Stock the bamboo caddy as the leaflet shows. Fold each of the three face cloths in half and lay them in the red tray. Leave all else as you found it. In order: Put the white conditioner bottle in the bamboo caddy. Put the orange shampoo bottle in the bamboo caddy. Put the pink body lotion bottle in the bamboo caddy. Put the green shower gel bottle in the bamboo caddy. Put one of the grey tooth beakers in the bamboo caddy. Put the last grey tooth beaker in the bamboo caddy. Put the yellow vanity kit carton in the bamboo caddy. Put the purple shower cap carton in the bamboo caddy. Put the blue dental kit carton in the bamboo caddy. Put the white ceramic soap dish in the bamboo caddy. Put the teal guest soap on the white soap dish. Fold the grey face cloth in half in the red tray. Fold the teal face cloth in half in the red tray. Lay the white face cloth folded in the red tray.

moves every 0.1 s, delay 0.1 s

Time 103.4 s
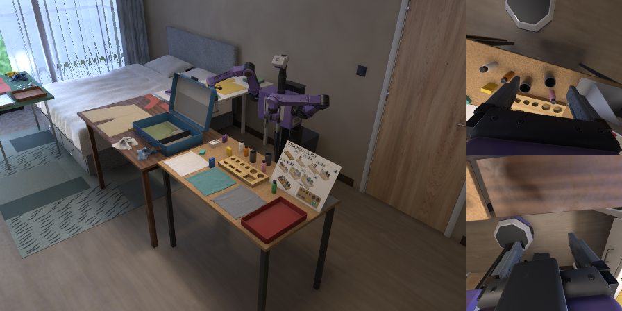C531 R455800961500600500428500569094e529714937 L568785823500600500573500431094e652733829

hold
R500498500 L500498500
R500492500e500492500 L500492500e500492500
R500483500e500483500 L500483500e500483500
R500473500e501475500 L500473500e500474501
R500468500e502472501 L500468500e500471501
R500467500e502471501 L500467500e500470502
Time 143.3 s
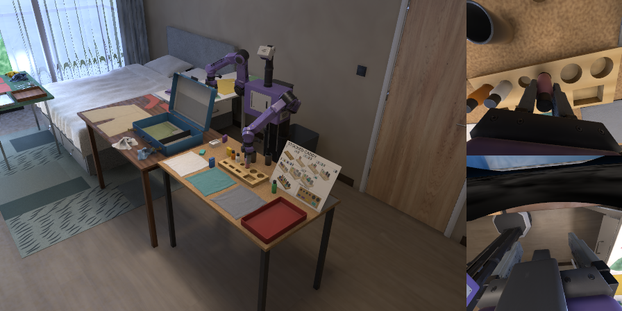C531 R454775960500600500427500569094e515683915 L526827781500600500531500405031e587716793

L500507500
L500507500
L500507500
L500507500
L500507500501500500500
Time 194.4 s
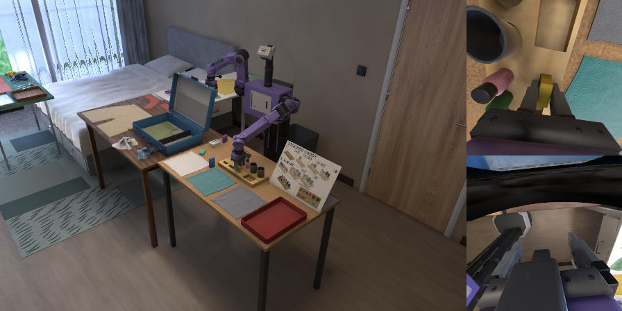C531 R454775960500600500427500569094e515683915 L510835769500600500424500435042e578734789

hold
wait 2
L500494501
L500487501
L500477500
L500469500
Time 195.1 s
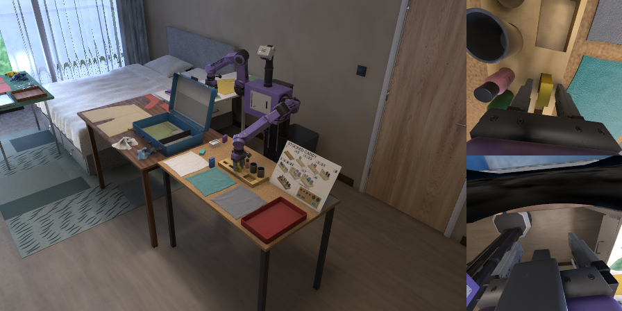C531 R454775960500600500427500569094e515683915 L510833769500600500424500435046e578733789

L501460502
L504455506500501500503
L512459516
L519467526e527472504
L523476532
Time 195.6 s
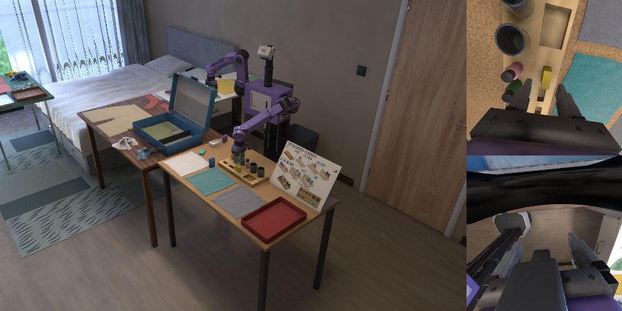C531 R454775960500600500427500569094e515683915 L511818771500600500424499435049e583724791

L522483531
L519488526
L514492520
L509495512
hold
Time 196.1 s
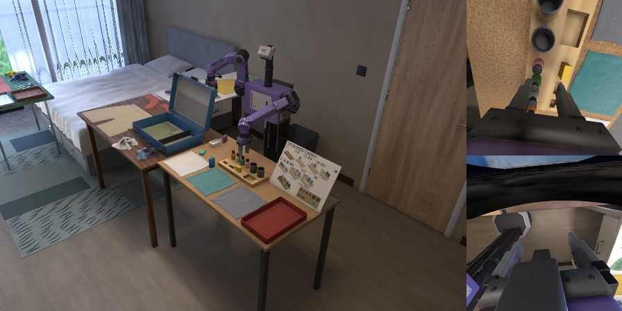C531 R455775960500600500427500569094e515683915 L519811782499600499424499435049e592715793

hold
hold
hold
B500500496
B500500484
B500500466
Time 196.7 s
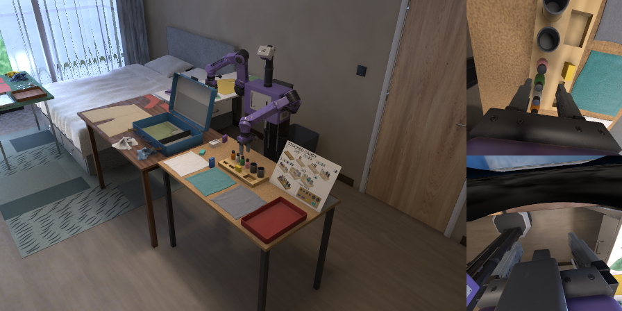C531 R455775960500600500428500569094e515683915 L520810784500600500424500435049e593714793

R500500502 L498500502 B500500449
B500500438
B500500433
B500500433
R501500500 B500500438
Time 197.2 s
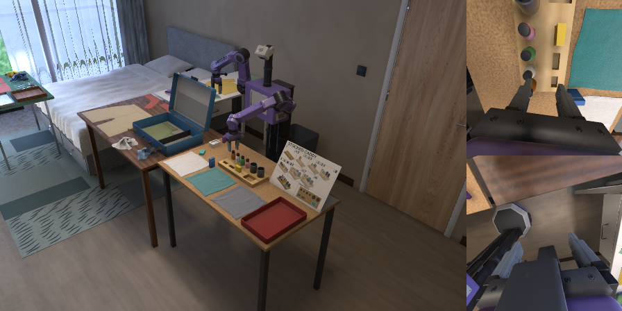C531 R466775981500600500441500581094e517683926 L498810796500600500413500450049e571714791

B500500449
B500500464
R500500499 B500500482
L501500498
R499499498
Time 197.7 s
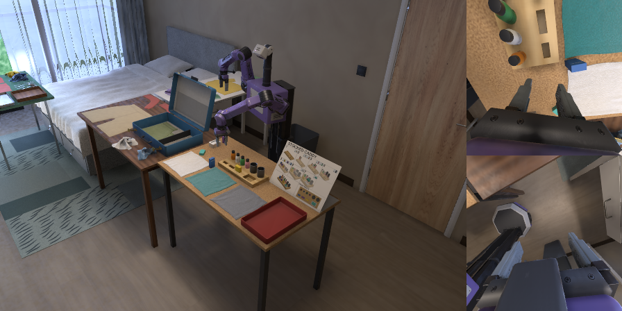C531 R479775998500600500455500590094e520683935 L480810810500600500406500465049e552714793

hold
hold
hold
hold
hold
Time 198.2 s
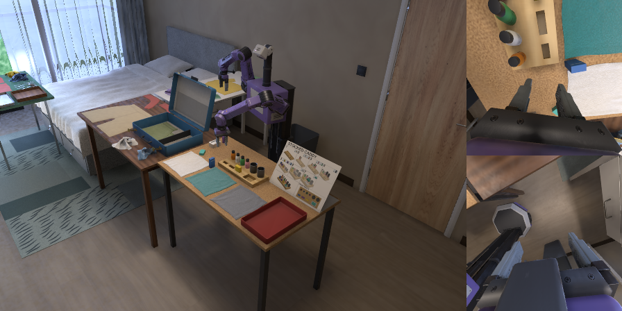C531 R479775997500600500455500589094e520683935 L481810809500600500406500465049e553714793

hold
L500501506500502500500
L501501514500504500500
L501502525500508500500
L501502534500510500500
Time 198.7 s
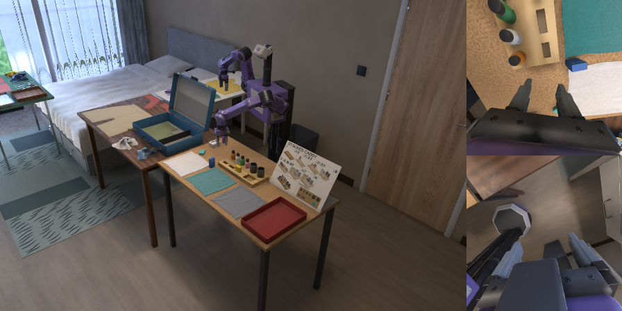C531 R479775997500600500455500589094e520683935 L481810811500600500406500466049e552714794

L501503544500514500500
L502504552500516500500
L503505556500518500500e481498516
L503505558500518500500e480500517
L503505558500518500500
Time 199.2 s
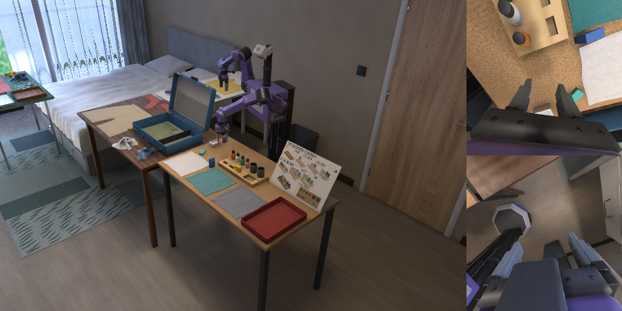C531 R479775997500600500455500589094e520683935 L482811828500600500401500485049e546712799

L502505558501518500500
L502504558501518500500
L502505559501518500500
L502504559500518500500
L503505559500518500500e476506529
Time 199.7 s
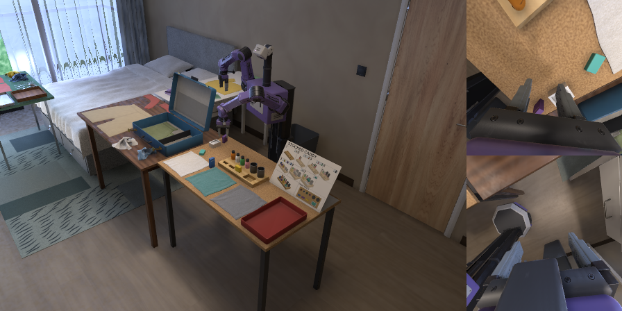C531 R479775997500600500455500589094e520683935 L482813852500600500401500510049e537712808

L503504559500518500500
L503506558501518500500
L502509557501518500500
L502515553501517500500
L502528541500513500500
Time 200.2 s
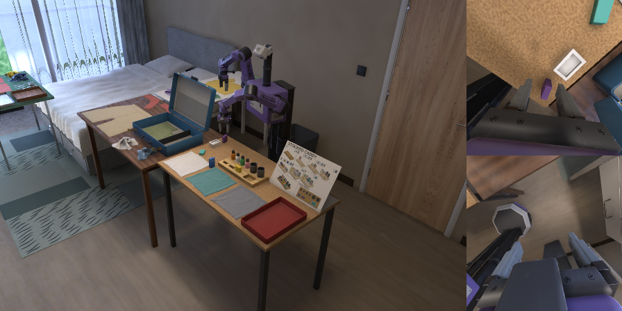C531 R479775998500600500455500589094e520683935 L483816875500600500406500535049e528715821

L502540528500509500500e479526523
L501546514e482528515
L500544505
L500536501
L500527500
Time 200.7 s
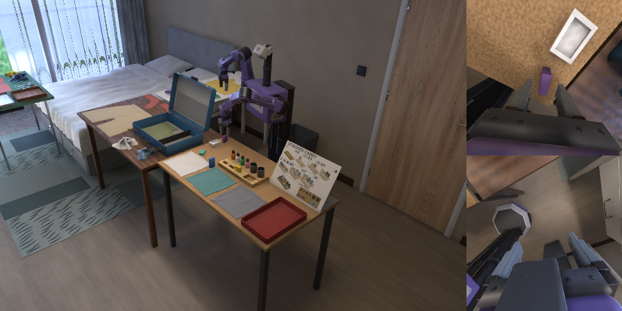C531 R479775998500600500455500589094e520683935 L484830887501600499412501547049e519724831

L500517500
hold
hold
hold
hold
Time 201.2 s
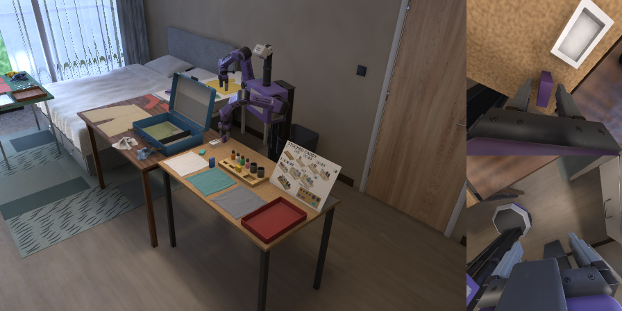C531 R479775998500600500455500589094e520683935 L484838887500600500412500547049e517729833

L501500500500500500497
L501500500500500500496
hold
L500499500500500500497
hold
L500499500501500500497
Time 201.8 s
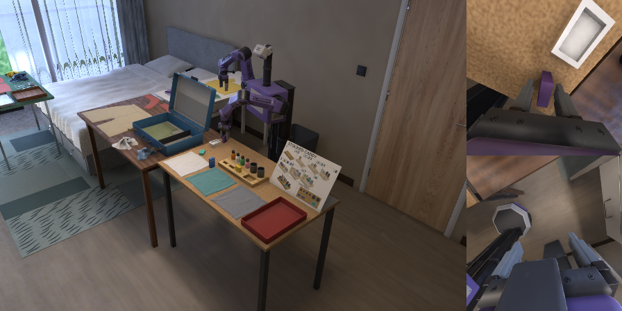C531 R479775998500600500455500589094e520683935 L484838887500600500412500547042e517728833

L500500500
L500500500500500500497
hold
L500500500500500500497
hold
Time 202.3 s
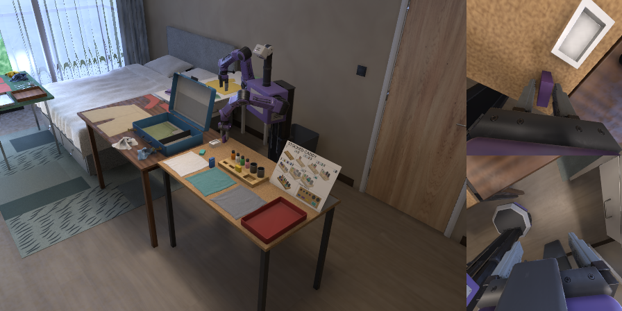C531 R479775997500600500455500589094e520683935 L484838887500600500412500547036e517728832

L500500500500500500497
hold
L500500499500500500497
hold
L500500500500500500497
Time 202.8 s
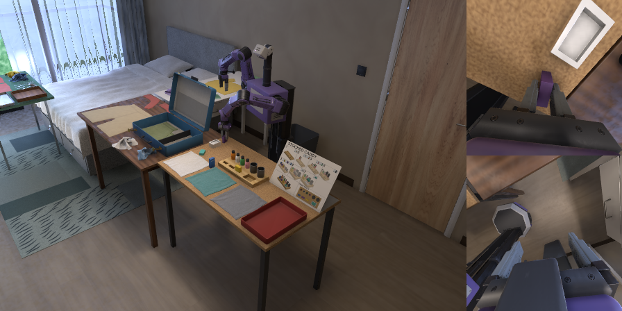C531 R479775998500600500455500589094e520683935 L484838887500600500412500547027e517728832

hold
L500500500500500500497
hold
L500501500500500500497
hold
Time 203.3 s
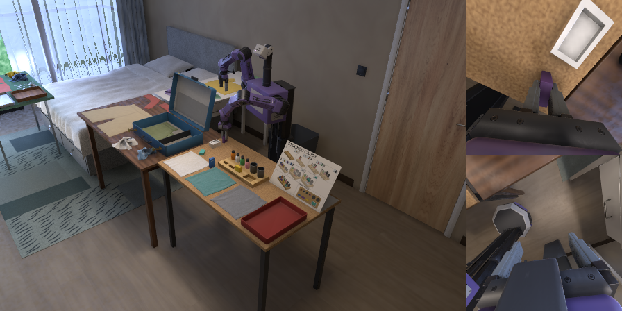C531 R479775998500600500455500589094e520683935 L484837887500600500412500547021e518728832

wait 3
L500494500
L501486499
L501475498500499500500
L502467493500497500500
L504464481500493500500e517475479
